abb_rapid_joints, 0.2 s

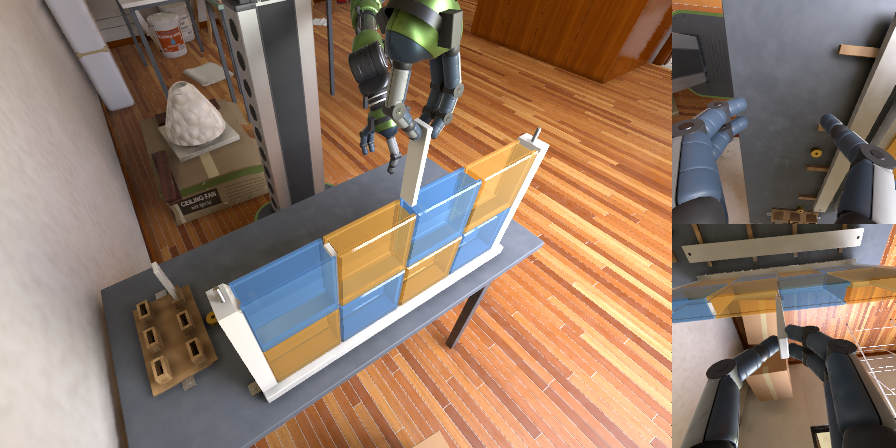R joints -11 48 61 -40 -105 -88, 743 -160 463, 14 5 -99, -1 100 5, 3, tips 0 -11 144, 12 9 146, -12 9 146. L joints -34 -2 84 -26 -52 -136, 447 20 152, -3 0 -100, 100 -1 -3, 81, tips 0 50 145, 12 -49 147, -12 -48 146. Torso joints 835. Base. Camera 1016 -453 706, -58 34 -74, 53 85 -3
T_ROB_R: MoveAbsJ [-10.9,47.7,61.4,-39.6,-105.0,-88.3], vmax, fine, tool0;
T_ROB_R: g_MoveTo 3.4;
T_ROB_R: Set_thumb [0.0,-11.5,144.0];
T_ROB_R: Set_index [11.5,9.0,146.1];
T_ROB_R: Set_middle [-11.5,9.1,146.1];
T_ROB_L: MoveAbsJ [-33.8,-1.8,84.2,-25.9,-51.7,-135.9], vmax, fine, tool0;
T_ROB_L: g_MoveTo 81.2;
T_ROB_L: Set_thumb [0.0,49.8,145.2];
T_ROB_L: Set_index [11.5,-48.5,146.5];
T_ROB_L: Set_middle [-11.5,-48.4,146.4];
Set_torso [835.2];
Set_base [0.0,0.0,0.0];

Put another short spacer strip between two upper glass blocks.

T_ROB_R: MoveAbsJ [-10.6,47.1,60.6,-38.7,-103.6,-87.3], vmax, fine, tool0;
T_ROB_R: g_MoveTo 0.0;
T_ROB_R: Set_thumb [0.0,14.0,129.1];
T_ROB_R: Set_index [11.5,-12.3,134.9];
T_ROB_R: Set_middle [-11.5,-12.9,134.2];
T_ROB_L: g_MoveTo 81.6;
T_ROB_L: Set_thumb [0.0,49.6,145.1];
T_ROB_L: Set_index [11.5,-48.4,146.5];
T_ROB_L: Set_middle [-11.5,-48.3,146.4];
Set_base [0.0,0.2,0.0];
